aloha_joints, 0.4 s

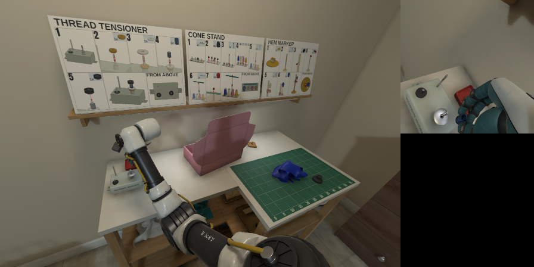R joints 47 8 93 11 -98 -3, 617 -272 133, 0 0 -100, 100 8 0, 3, tips 14 38 125, 24 61 126, 6 53 124, -10 41 61, -21 40 55. Torso joints 278. Base. Head -48 28. Camera 99 -71 599, 54 -66 -52, -74 -66 7
[0.816, 0.145, 1.625, 0.190, -1.707, -0.047, 0.03, 0.014, 0.038, 0.125, 0.024, 0.061, 0.126, 0.006, 0.053, 0.124, -0.010, 0.041, 0.061, -0.021, 0.040, 0.055, 0.278, 0.000, 0.000, 0.000, -0.844, 0.487]

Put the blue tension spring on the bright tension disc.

[0.827, 0.121, 1.578, 0.248, -1.676, -0.146, 0.00, 0.017, 0.044, 0.124, 0.023, 0.056, 0.124, 0.006, 0.053, 0.124, -0.010, 0.041, 0.061, -0.021, 0.040, 0.055, 0.278, 0.000, 0.000, 0.000, -0.842, 0.486]
